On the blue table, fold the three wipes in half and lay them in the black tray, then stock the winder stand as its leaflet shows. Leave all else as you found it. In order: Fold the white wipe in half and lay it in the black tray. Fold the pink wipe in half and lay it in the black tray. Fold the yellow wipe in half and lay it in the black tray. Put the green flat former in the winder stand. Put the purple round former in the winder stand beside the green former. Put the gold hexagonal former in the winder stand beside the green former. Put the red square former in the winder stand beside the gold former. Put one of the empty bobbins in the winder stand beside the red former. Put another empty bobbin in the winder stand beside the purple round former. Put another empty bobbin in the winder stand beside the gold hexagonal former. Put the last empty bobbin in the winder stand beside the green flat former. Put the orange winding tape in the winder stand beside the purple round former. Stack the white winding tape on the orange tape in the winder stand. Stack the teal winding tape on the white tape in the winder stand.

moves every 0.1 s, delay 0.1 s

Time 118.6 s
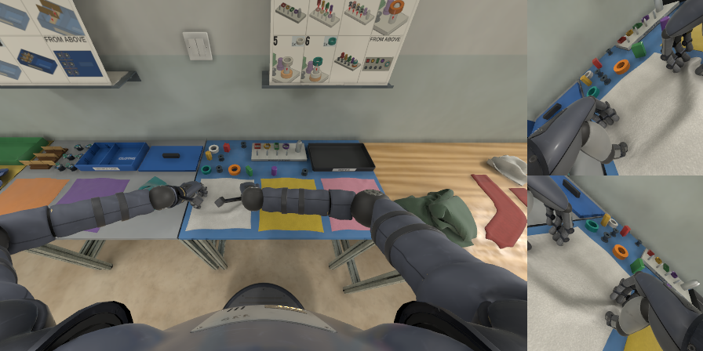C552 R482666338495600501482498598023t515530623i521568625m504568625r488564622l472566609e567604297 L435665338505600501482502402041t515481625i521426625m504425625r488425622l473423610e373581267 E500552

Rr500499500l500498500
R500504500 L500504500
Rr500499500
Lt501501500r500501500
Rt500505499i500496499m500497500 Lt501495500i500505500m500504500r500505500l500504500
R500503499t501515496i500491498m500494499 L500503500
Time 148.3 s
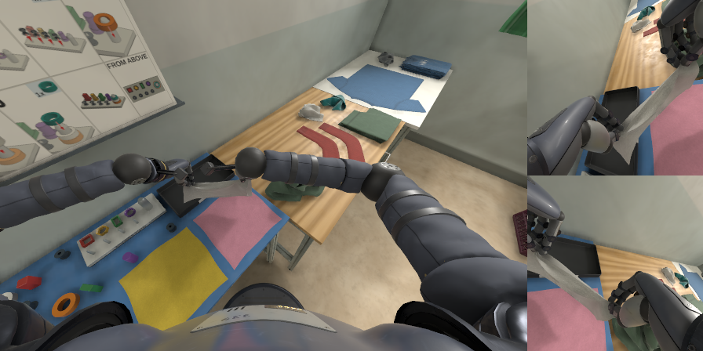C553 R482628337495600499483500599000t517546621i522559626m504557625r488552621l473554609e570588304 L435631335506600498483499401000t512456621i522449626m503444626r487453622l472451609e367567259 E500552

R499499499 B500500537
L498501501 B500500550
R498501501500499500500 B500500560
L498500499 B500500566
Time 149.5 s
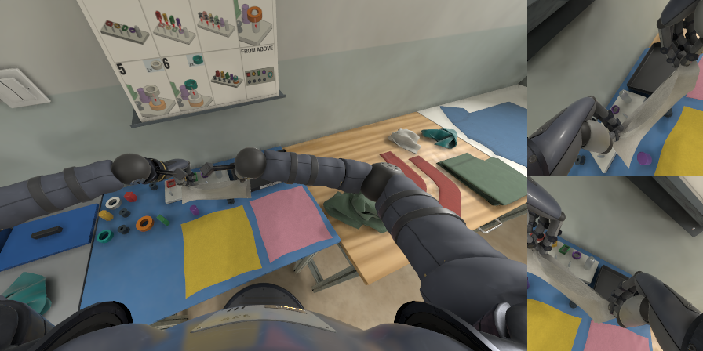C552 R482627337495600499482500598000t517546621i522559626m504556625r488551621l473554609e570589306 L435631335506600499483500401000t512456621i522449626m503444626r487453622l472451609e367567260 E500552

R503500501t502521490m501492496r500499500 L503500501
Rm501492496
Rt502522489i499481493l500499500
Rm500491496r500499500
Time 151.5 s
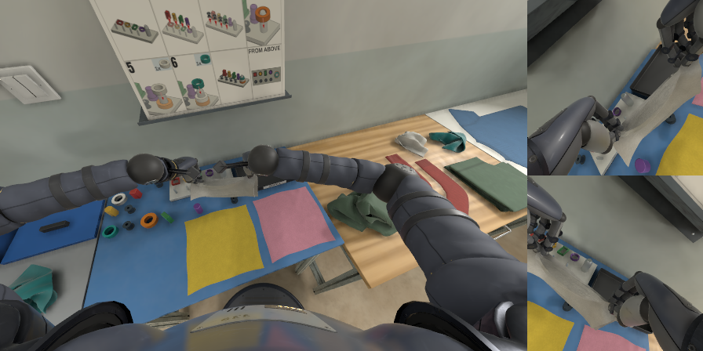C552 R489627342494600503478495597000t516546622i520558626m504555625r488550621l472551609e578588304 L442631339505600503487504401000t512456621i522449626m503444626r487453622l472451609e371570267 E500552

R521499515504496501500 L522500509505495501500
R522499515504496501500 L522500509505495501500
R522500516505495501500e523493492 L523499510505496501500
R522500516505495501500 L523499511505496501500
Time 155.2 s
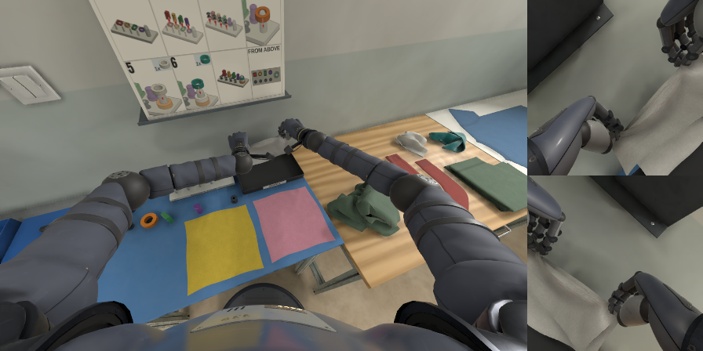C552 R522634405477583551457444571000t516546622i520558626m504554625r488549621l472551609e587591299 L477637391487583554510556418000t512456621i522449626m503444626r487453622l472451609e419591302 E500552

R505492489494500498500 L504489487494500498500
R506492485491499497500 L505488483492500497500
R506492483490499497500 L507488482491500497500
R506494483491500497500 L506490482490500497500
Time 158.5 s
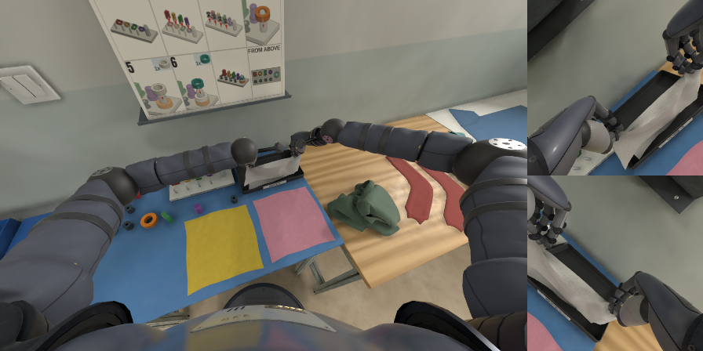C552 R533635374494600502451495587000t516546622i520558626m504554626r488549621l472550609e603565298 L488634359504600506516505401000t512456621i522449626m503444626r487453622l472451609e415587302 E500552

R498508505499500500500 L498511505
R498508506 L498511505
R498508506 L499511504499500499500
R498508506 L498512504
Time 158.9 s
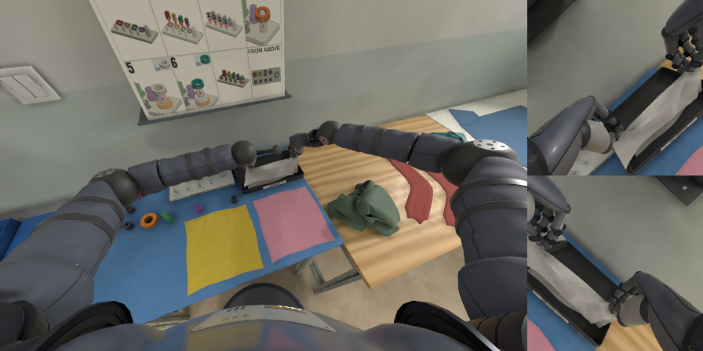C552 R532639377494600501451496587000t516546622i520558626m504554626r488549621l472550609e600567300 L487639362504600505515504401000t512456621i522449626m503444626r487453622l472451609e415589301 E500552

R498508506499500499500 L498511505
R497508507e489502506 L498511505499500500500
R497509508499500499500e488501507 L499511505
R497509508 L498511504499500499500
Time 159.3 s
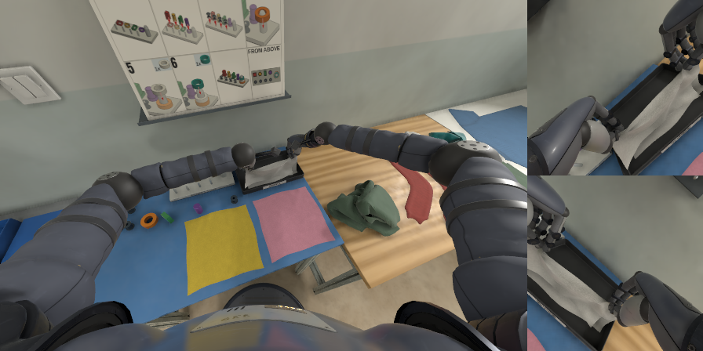C552 R531643380495600500451497587000t516546622i520558626m504554626r488549621l472550609e596569302 L487644364505600503515502401000t512456621i522449626m503444626r487453622l472451609e416591301 E500552

R498508508499500500500 L498510504498500499500
R498506507499500500500 L498508504
R498505505 L499506503
R499504503499500500500 L499504502
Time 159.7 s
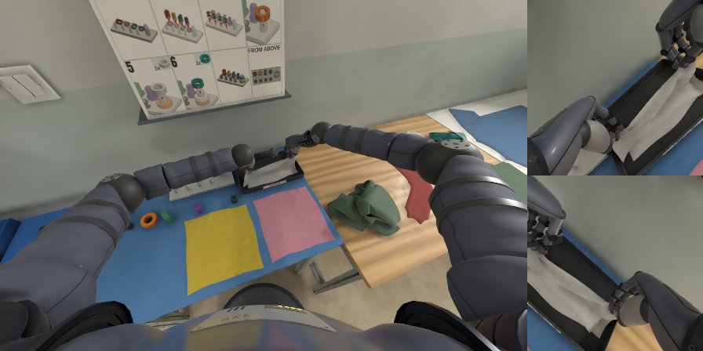C552 R530646383495600498451499587000t516546622i520558626m504554626r488549621l472550609e592570304 L486648366505600501516500401000t512456621i522449626m503444626r487453622l472451609e417592300 E500552

hold
hold
R500499500
hold
L500500500
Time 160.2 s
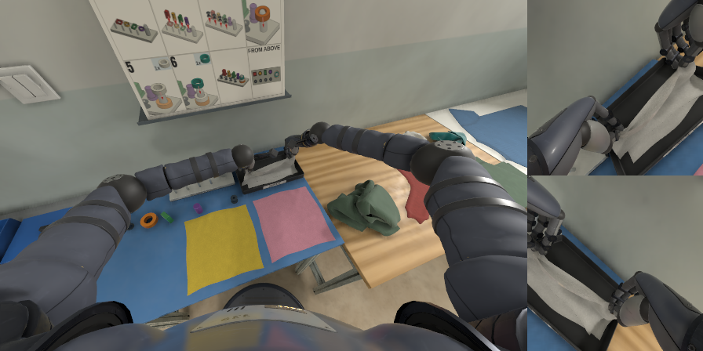C552 R529647384495600497451500587000t516546622i520558626m504554626r488549621l472550609e590571305 L486649366505600501515500401000t512456621i522449626m503444626r487453622l472451609e417593300 E500552

R499502502 L499502502
R498504505501500500500 L498504504
R497507507502500500500 L498506506
R497509508502500500500 L498507508499499500500
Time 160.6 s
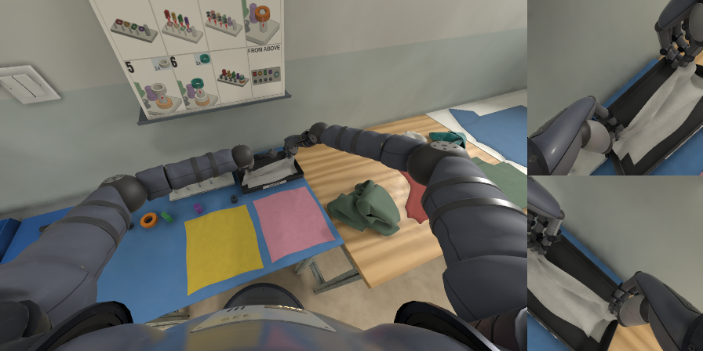C552 R529648385495600498451499587000t516546622i520558626m504554626r488549621l472550609e589572305 L485651368505600501515500401000t512456621i522449626m503444626r487453622l472451609e417593300 E500552

R497510508502501500500 L497508509e505498502
R497509509502501500500 L498508509500500500500
R496509509502500500500 L497507509
R496509509502500501500 L497508508
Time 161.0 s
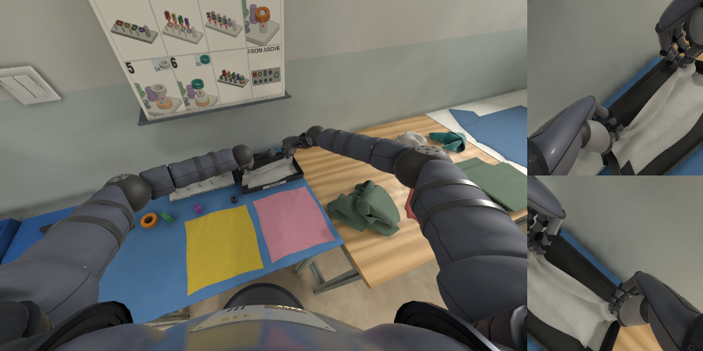C552 R527653389495600501452496587000t516546622i520558626m504554626r488549621l472550609e584576306 L484655372505600500516499401000t512456621i522449626m503444626r487453622l472451609e419593301 E500552

R496509510502500501500 L497508509
R497510509502500500500 L498507509
R497509509502500500500 L497507509
R497509508 L497507509
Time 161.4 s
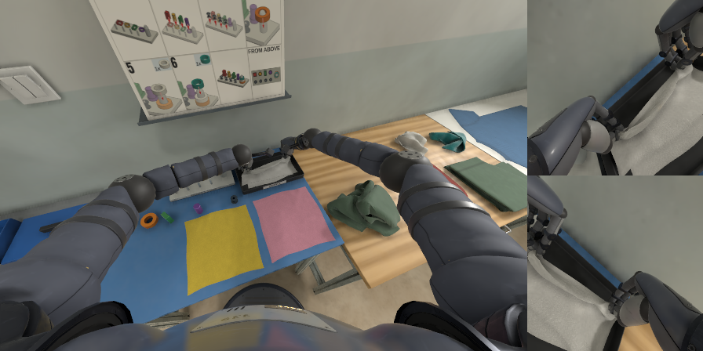C552 R526657394494600504451494587000t516546622i520558626m504554626r488549621l472550609e578580307 L483658376505600500516499401000t512456621i522449626m503444626r487453622l472451609e422594301 E500552

R497509508501500500500 L497507508
R497508507502500500500 L498506507
R498506505 L498505505
R499503504 L499503503
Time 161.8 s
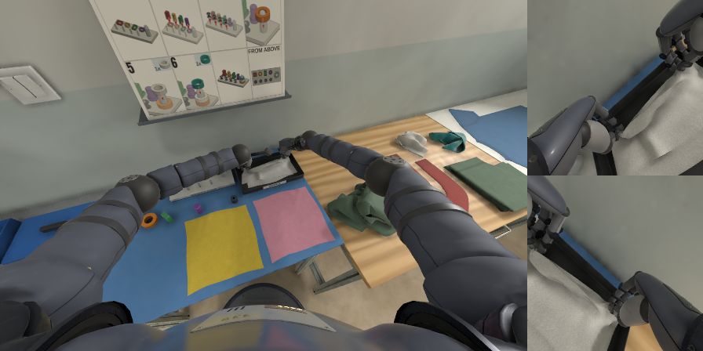C552 R525661397494600506451492587000t516546622i520558626m504554626r488549621l472550609e572585307 L482661379505600500516499401000t512456621i522449626m503444626r487453622l472451609e424595301 E500552

R499502501
R500501500
hold
R500500500500500501500
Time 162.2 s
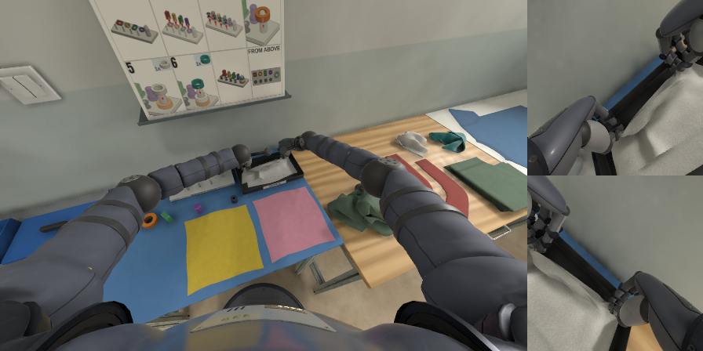C552 R524662398494600506451492587000t516546622i520558626m504554626r488549621l472550609e570586307 L482662380505600500516499401000t512456621i522449626m503444626r487453622l472451609e425595302 E500552

hold
hold
R500499500 Lt506478490i497518492
Rt501514493i500486494m500496497r500504501l500504500 Lt505486494i498511495m501506496r500495500l499496500
Rt500497500i501497498m500503499r500510501l499509500 Lt504503500i499495500m501498498r500490500l498488501
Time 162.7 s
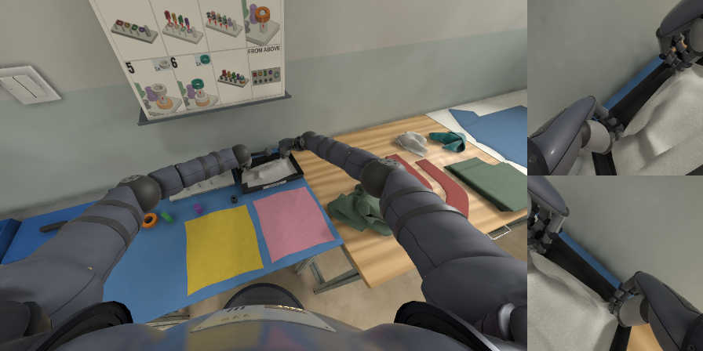C552 R524661398493600506451491587000t516546622i520558626m504554626r488549621l472550609e570586307 L482662380505600500516500401000t512456621i522449626m503444626r488453622l472451609e425595302 E500552

Rt499486502i501504499m500508499r500509500l500511500 Lt503515503i499487500m501492499r499480502l500484500
Rt499483503i500506500m500508500r500512500l500511500 Lt504518503i499486499m500492499r500487500
Rt499484502i500507500m500507500 Lt502516503i499488499r500491499l501494499
Rt499493501i500503500m500503500r500505500l500505500 Lt500506501i500495500l501495500
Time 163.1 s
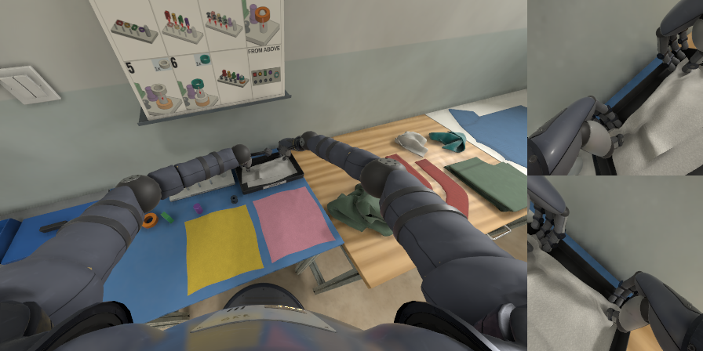C552 R524661398493600506451491587014t515533624i521562625m504562625r488561622l472563609e570586307 L482662380505600500516499401018t515469624i521437625m504436625r487436623l472436609e425595301 E500552

Rt500499500 Ll500497500
Lt500499500
Lt500499500i500501500
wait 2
R500495500t500494500i500506500m500506500r500506500l501506500 L500495500t500504500i500496500m500496501r500496500l500496500
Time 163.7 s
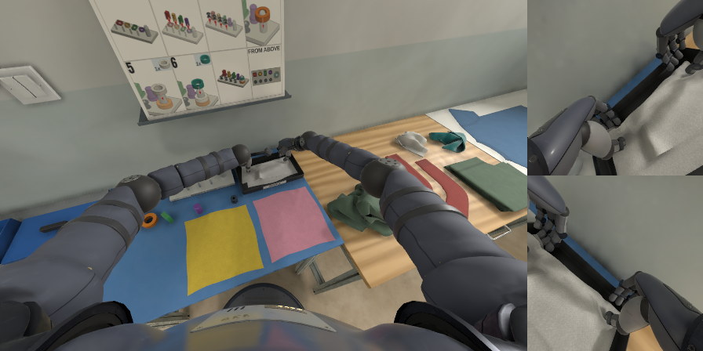C552 R524661398493600506451491587019t515530624i521564625m504564625r488564622l472566609e570586307 L482662380505600500516500401023t515472624i521434625m504434625r487434622l472432609e425595302 E500552

R500489500 L500489500
R500484499t500495500 L499484500t500503500i500497500
R501482498l500501500 L500481499
R502481496 L500480497501500501500e493490503
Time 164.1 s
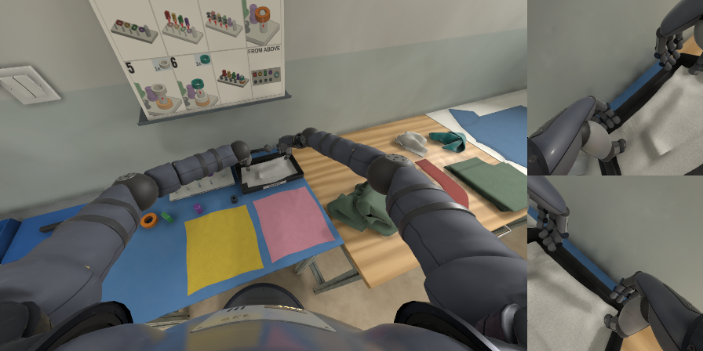C552 R524656397493600506451491587030t515524624i521569625m504570625r488569622l473572609e572583307 L482656380505600500516500401030t515476624i521431625m504431626r487430622l472429609e423593302 E500552

R503482493e518482501 L501482494
R504482490 L501483491502500500500
R504483488 L501484488502500500500
R504484486 L501484487502500501500
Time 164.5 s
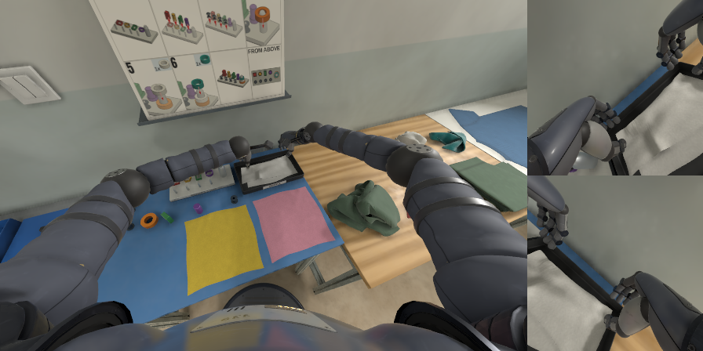C552 R526648394493600506451491587030t515524624i521569625m504570625r488570622l473572609e580576307 L482648377505600503516502401030t515476624i521431625m504431626r487430622l472428609e419590302 E500552

R505485486499500500500 L501484488502500501500
R506485486 L502485488502500501500
R505484486 L501485488502500501500
R504485488 L501486489502500501500
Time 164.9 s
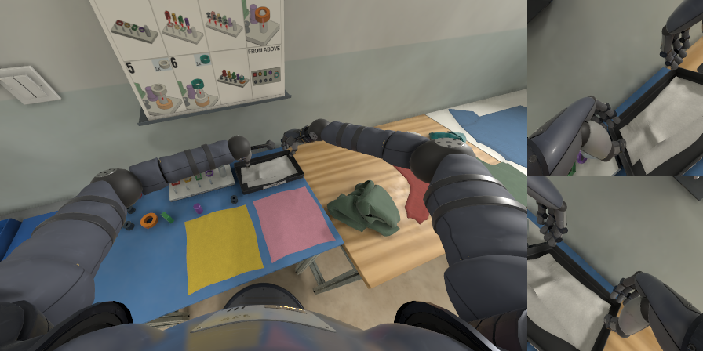C552 R528641388493600506452491587030t515524624i521569625m504570625r488570622l473572609e589570305 L482641371503600507516506402030t515476624i521431625m504431626r487430622l472428609e416589302 E500552

R504487489 L501488490
R503491492 L501491492501500500500
R502494494 L501494495501500500500
L500497498
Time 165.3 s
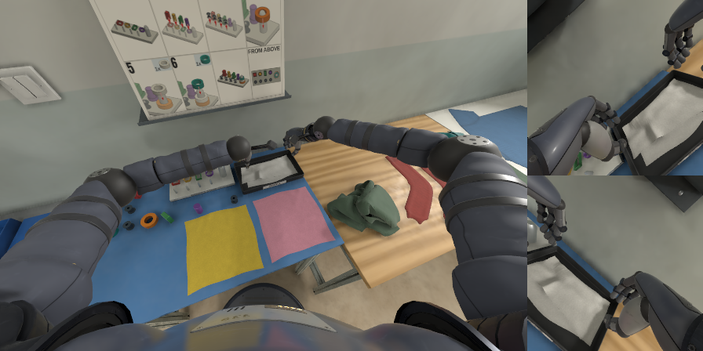C552 R529637384493600506452492587030t515524624i521569625m504570625r488570622l473572609e595567303 L483637367503600509516509402030t515476624i521431625m504431626r487430622l472428609e413588301 E500552

hold
hold
hold
R498504498500498500500t500505500i500492500m500493500r500495500l500495500 L501504500500502501500t500494500i500505500m500506500r500505500l500505500e499497501
R496508497499496499500i500491500m500491500 L502508500499504501500
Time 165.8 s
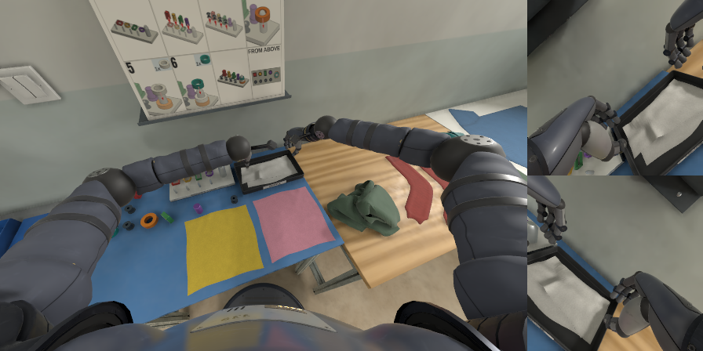C552 R530636383493600505452492587030t515524624i521569625m504570625r488570622l473572609e596566303 L483636367503600509516509402030t515476624i521431625m504431626r487430622l472428609e413588301 E500552

R495513496499495499500i500495500m500496500r500495500l500495500 L502513501498506500500t500494500i500505500m500506500r500505500l500505500
R494516495499493499500t500504500i500496500m500496500r500495500l500495500e494506502 L502517502498507500500t500495500i500505500m500505500r500505500l500505500
R493518494498492498500t500503500i500498500e492506503 L502518502498507501500t500497499i500502499m500502499r500504500
R493517494499493498500t500503500e492508503 L503517501498508501500t501490497i500506498m500504498
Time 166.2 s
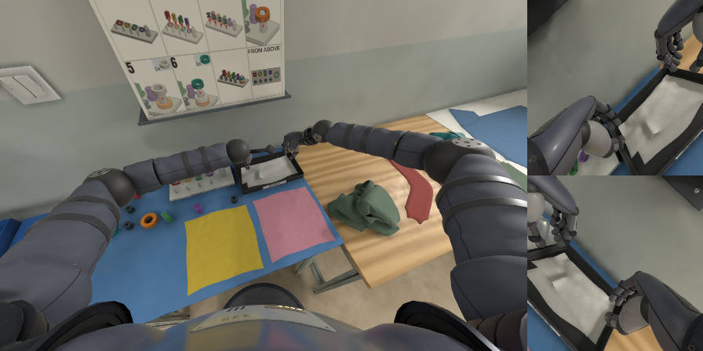C552 R528642381494600503445494583018t515529624i521562625m504563625r488564622l472566609e594569303 L484642368502600507508506401017t515469625i521437626m504437626r487436622l472434609e413588301 E500552

R493518494499493498500t500501500m499500500e493510501 L503517501497508500500t500498499i500502499m500502499
R494517494499492498500t500506498i500496499m500499499e492510502 L503517501497507500500t500494499i500504500m500503500
R494517495498492499500t500501500i500499500m500500501 L502518501498507500500t501491497i500505499m501503499
R495518496498494499500t500505499i500497499m501499500 L501518501499507500500t501490497
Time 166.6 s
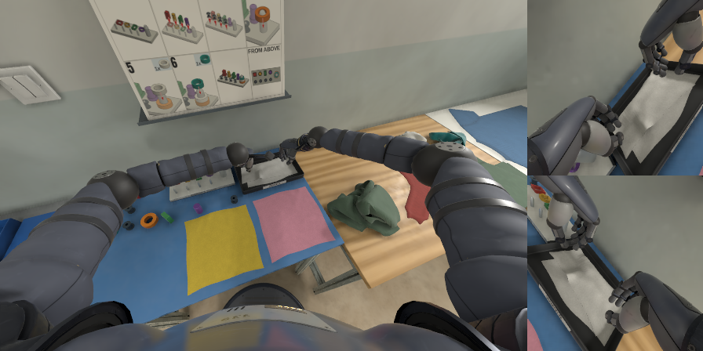C552 R525649379497600501435497576013t515532624i521559625m504561625r488561622l472563609e590572304 L485649368502600502496502400008t516463623i521441624m504441625r487439622l472437609e414590301 E500552

R496519497499496499500t501507498i499497499m500498500 L501518501499504500500t499506502i500497501m500498501
R497518498t500499501i500502501m500499500 L501518501
R500517499m500501500 L501517500
R500516499t499495502i500504501m500501500 L501515499t500504501
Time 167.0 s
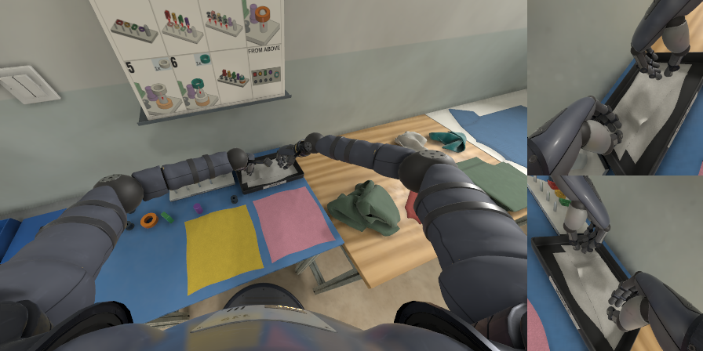C552 R523657378498600499430499571005t516538623i521557624m504559625r488561622l472563609e587578304 L485657369502600500490500401007t515463623i521441625m504441625r487439622l472437609e416593300 E500552

R500512500 L500511500
R500507500 L499508500
R500503500 L499504500
hold
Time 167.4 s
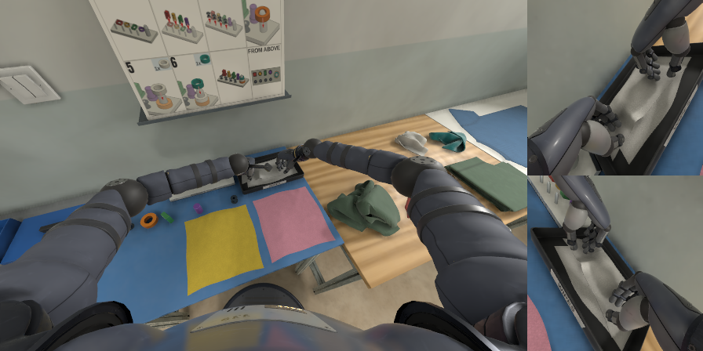C552 R523663377498600499430499571012t515534624i521560625m504560625r488561622l472563609e585582304 L485663369502600500490501401011t515466624i521440625m504440625r487439622l472437609e417595299 E500552

hold
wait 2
R500500500 L500500500
R500501500 L500501500
hold
